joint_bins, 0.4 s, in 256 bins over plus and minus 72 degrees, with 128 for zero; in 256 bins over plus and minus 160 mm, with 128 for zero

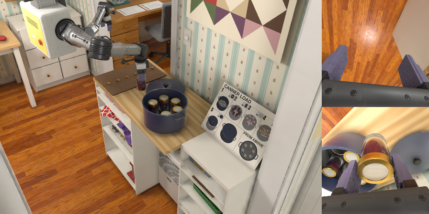R joints 41 106 -63 124 -91 66 52, 287 -524 1090, 0 0 -100, 52 85 0, 56. L joints 46 -10 33 79 -33 -114 -33, 595 339 1024, 0 0 -100, 0 -100 0, 94. Torso joints 550. Base. Camera -654 -1792 2083, 52 60 -62, 76 -66 0

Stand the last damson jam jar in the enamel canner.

128 138 119 104 145 121 74 127 128 128 128 128 128 128 128 255 128 128 128 128
